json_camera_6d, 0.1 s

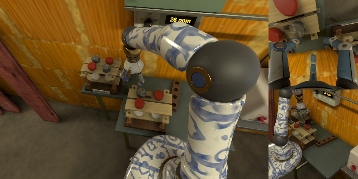R 2 -56 663, 4 52 85, -62 -66 43, 66, tips 0 -41 147, 36 21 147, -36 21 146. Base. Head 18 55. Camera 1556, 0 -57 -82
{"arm": {"position": [0.002, -0.056, 0.663], "rotation": [-0.787, 0.543, -0.294, -0.616, -0.660, 0.429], "gripper": 0.066, "thumb": [0.000, -0.041, 0.147], "index": [0.036, 0.021, 0.147], "middle": [-0.036, 0.021, 0.146]}, "base": [0.000, 0.000, 0.000], "head": [0.308, 0.960]}

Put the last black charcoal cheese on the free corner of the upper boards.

{"arm": {"position": [-0.008, -0.092, 0.686], "rotation": [-0.668, 0.665, -0.336, -0.744, -0.576, 0.339], "gripper": 0.067, "thumb": [0.000, -0.041, 0.147], "index": [0.036, 0.021, 0.147], "middle": [-0.036, 0.021, 0.146]}, "base": [0.000, 0.000, 0.000], "head": [0.308, 0.959]}
